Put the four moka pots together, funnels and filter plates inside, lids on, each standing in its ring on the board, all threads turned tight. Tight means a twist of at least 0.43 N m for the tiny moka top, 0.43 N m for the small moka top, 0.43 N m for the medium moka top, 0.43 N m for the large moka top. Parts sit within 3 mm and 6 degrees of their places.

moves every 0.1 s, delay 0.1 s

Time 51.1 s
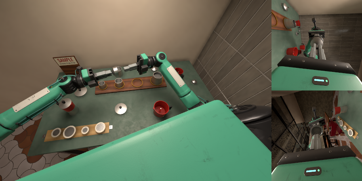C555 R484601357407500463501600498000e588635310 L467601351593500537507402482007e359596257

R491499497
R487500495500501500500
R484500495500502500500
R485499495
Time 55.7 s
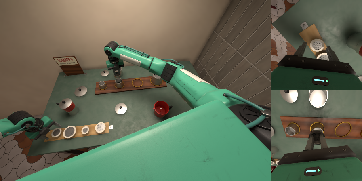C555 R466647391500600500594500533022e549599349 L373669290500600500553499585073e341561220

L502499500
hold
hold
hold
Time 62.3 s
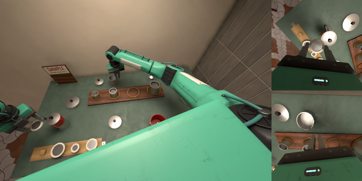C555 R465654390500600500594500533011e548602347 L374634290500600500553500585055e341553207

R477504513
R476506514
R479507513500500500540
R486507509501500500540
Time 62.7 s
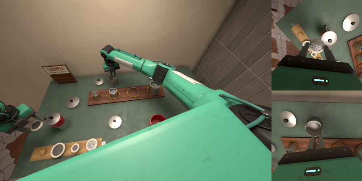C555 R455657396500600499594500533012e534599347 L375634290500600500553500585055e341553207

R494505505501500500540
R499503502501500501540
R501501500500500501531
R501499499500500500500
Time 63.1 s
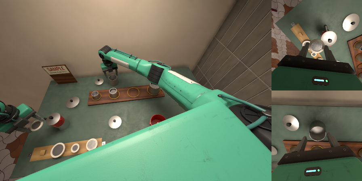C555 R453659398500600500594500533083e530598346 L375634290500600500553500585055e341553207

hold
R501499499
hold
hold
hold
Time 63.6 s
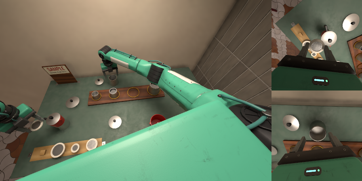C555 R453659398500600500594500533083e530598346 L375634290500600500553500585055e341553207

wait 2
R503503500
R504507501
R504511501
R503513500
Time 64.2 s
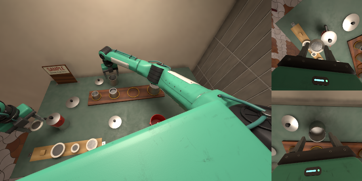C555 R453661398500600500594500533083e530599345 L375634290500600500553500585055e341553207

R502511499
R501507499
hold
hold
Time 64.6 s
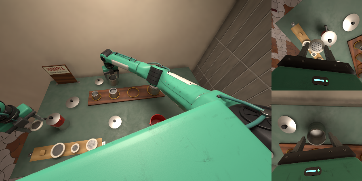C555 R454666398500600500594500533083e529600344 L375634290500600500553500585055e341553207

R502499499
hold
hold
hold
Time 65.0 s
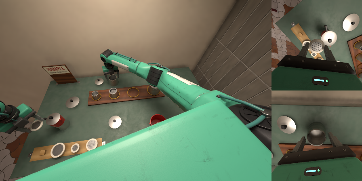C555 R454666398500600500594500533083e529600345 L375634290500600500553500585055e341553207

R501499499500500500473
hold
hold
hold
R502496499
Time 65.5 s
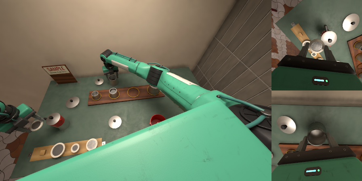C555 R454666398500600500594500533067e529600344 L375634290500600500553500585055e341553207

R502492499
R502485499
R503477498
R508470495
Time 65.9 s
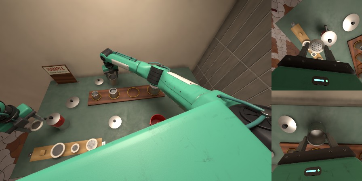C555 R454662398500600500594500533067e531599346 L375634290500600500553500585055e341553207

R515466491e522493509
R524465485
R533467479
R539475475
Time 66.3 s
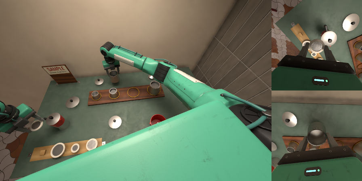C555 R461647393500600500594500533067e546599349 L375634290500600500553500585055e341553207

R543484473
R544496472
R543509471
R541518473e543512488
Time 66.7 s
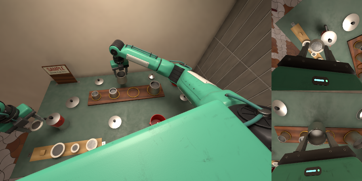C555 R479643381500600500594500533067e567604347 L374633290500600500553500585055e341553207

R537522476500500500500e539510487
R529521481
R521516487
R512509492
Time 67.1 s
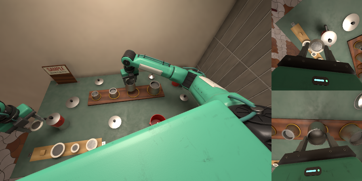C555 R493652372500600500594500533067e581608341 L374634290500600500553500585055e340553207

R506503496
R502500498
hold
R501499499
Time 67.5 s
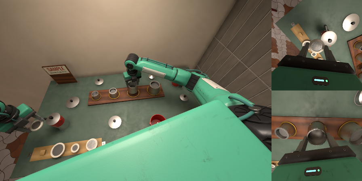C555 R495654371500600500594500533067e582608341 L374634290500600500553500585055e341553207

hold
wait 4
R502504497
R503509495
R503512495
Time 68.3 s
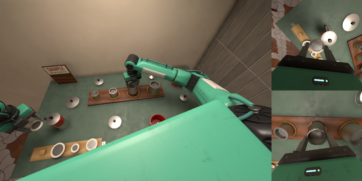C555 R495656370500600500594500533067e583609340 L374634290500600500553500585055e341553207

R503512496
R502511498
R501509499
R501506499
